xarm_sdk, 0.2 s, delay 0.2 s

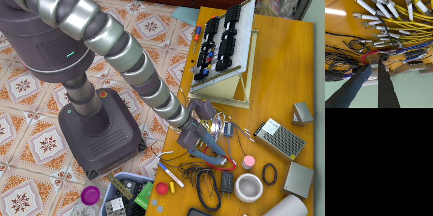R 693 342 32, 64 39 -66, -52 85 0, 26. Camera 926 -5 1076, -43 22 -87, 51 86 -4
arm.set_servo_cartesian([693.0, 341.7, 31.7, -180.0, 48.6, -148.5])
arm.set_gripper_position(187)

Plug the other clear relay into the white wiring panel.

arm.set_servo_cartesian([692.8, 341.5, 35.8, -180.0, 48.5, -148.6])
arm.set_gripper_position(0)
